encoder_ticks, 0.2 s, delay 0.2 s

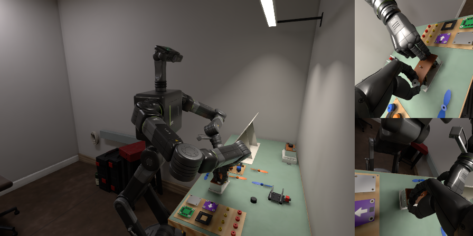R joints 70 38 -87 98 109 -74 -81, 345 -90 926, 1 0 -100, -70 71 -1, 17, tips 15 30 124, 24 61 126, 7 62 125, -10 40 61, -21 40 54. L joints 60 36 -89 128 31 -70 56, 332 20 925, -1 2 -100, -76 65 1, 17, tips 16 -30 124, 24 -62 125, 6 -62 125, -10 -40 61, -21 -40 55. Torso joints 380. Base. Camera 437 -945 1463, -34 91 -25, 94 35 0
2840,2475,1056,3164,3285,1206,1129,17,15,30,124,24,61,126,7,62,125,-10,40,61,-21,40,54,2733,2457,1035,3503,2402,1253,2682,17,16,-30,124,24,-62,125,6,-62,125,-10,-40,61,-21,-40,55,380,0,0,2048

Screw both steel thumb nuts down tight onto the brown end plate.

2810,2608,1045,3341,3067,1485,1655,2,16,42,121,22,55,124,6,56,123,-10,41,57,-21,40,52,2910,2489,902,3375,2880,1580,2008,2,16,-44,120,23,-57,123,6,-56,123,-9,-40,57,-21,-40,53,380,0,0,2048
